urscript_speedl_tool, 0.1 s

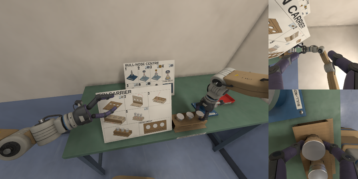R 422 548 367, 0 100 0, -5 0 -100, 34, tips 0 -25 146, 0 25 147. L -95 322 277, 85 0 53, 0 -100 0, 64, tips 0 40 146, 0 -40 147. Base. Head 3 41. Camera 611, 0 66 75, 100 0 0

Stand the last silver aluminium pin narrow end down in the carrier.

speedl(in_tool([0.000, 0.000, 0.000, 0.00, 0.00, 0.00]), a=5) # right
rq_move(173) # right
set_thumb([0.000, -0.020, 0.001]) # right
set_index([0.000, 0.028, 0.001]) # right
speedl(in_tool([0.000, 0.000, 0.000, 0.00, 0.00, 0.00]), a=5) # left
rq_move(125) # left
set_thumb([0.000, 0.000, 0.000]) # left
set_index([0.000, 0.000, 0.000]) # left
set_base([0.000, 0.000, 0.00])
set_head([0.00, 0.00])
